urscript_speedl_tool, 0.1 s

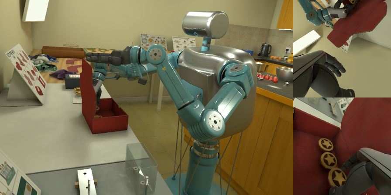R -220 409 1009, 0 100 0, -33 0 -94, 29, tips 15 16 125, 15 75 126, 7 45 64. L -174 128 757, -91 0 -41, 40 -14 -90, 45, tips 15 -17 124, 21 -77 125, 4 -77 125. Base. Camera 458, 3 31 95, 100 -10 0

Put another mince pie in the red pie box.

speedl(in_tool([0.002, -0.003, 0.066, 0.00, 0.00, 0.00]), a=5) # right
rq_move(218) # right
set_thumb([0.000, 0.000, 0.000]) # right
set_index([0.000, 0.000, 0.000]) # right
set_middle([0.000, 0.000, 0.000]) # right
speedl(in_tool([0.000, 0.000, 0.000, 0.00, 0.00, 0.00]), a=5) # left
rq_move(134) # left
set_thumb([0.000, 0.000, 0.000]) # left
set_index([0.000, 0.000, 0.000]) # left
set_middle([0.000, 0.000, 0.000]) # left
set_base([0.000, 0.000, 0.00])
